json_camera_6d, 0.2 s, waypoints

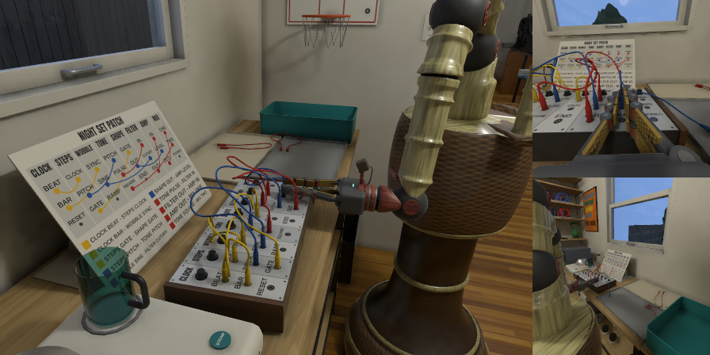R 57 25 877, -97 -12 20, 24 -43 87, 8. Base. Camera 1318, 0 -91 -42
{"arm": {"position": [0.057, 0.025, 0.877], "rotation": [0.015, -0.894, -0.448, 0.236, -0.432, 0.870], "gripper": 0.008}, "base": [0.000, 0.000, 0.000]}

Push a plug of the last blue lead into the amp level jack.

{"arm": {"position": [0.057, 0.028, 0.878], "rotation": [-0.009, -0.895, -0.447, 0.229, -0.437, 0.870], "gripper": 0.000}, "base": [0.000, 0.000, 0.000]}
